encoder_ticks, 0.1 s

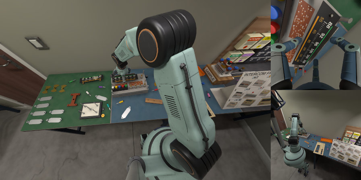R joints -29 36 96 -13 31 33, 521 262 117, 23 3 -97, 97 9 23, 91, tips 0 -52 147, 45 26 146, -50 28 147. Torso joints 318. Base. Head -5 60. Camera 35 204 713, 50 -4 -87, -9 -100 0
1723,2463,3145,1904,2406,2425,91,0,-52,147,45,26,146,-50,28,147,318,0,0,2048,1991,2732

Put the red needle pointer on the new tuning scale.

1728,2431,3151,1922,2430,2392,89,0,-52,147,45,27,146,-46,26,146,318,0,0,2048,1989,2730
